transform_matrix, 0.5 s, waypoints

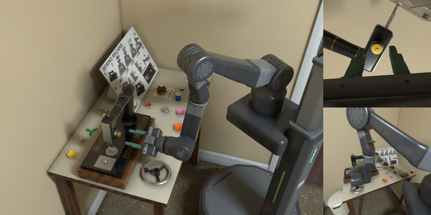R 287 567 179, 86 50 -9, -47 71 -52, 42. Base. Camera -559 1096 1231, 58 -47 -67, -63 -77 0
matrix: 0.194 -0.470 0.861 0.287 -0.495 0.711 0.500 0.567 -0.847 -0.523 -0.095 0.179; gripper: 0.042
base: 0.000 0.000 0.000

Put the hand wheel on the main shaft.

matrix: 0.106 -0.496 0.862 0.270 -0.924 0.272 0.270 0.549 -0.368 -0.825 -0.430 0.156
